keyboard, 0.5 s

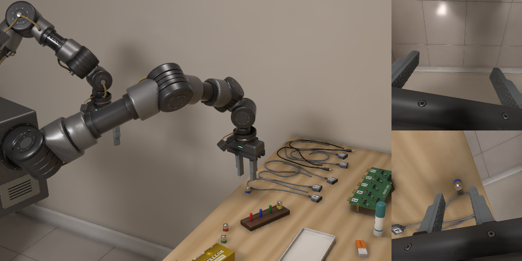R 131 813 1546, 5 100 6, -74 -1 67, 38. L -332 762 1745, 0 100 0, -74 0 67, 110. Camera 884, -1 39 92, 100 3 0

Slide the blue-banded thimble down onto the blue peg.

R> d1 f9 w2
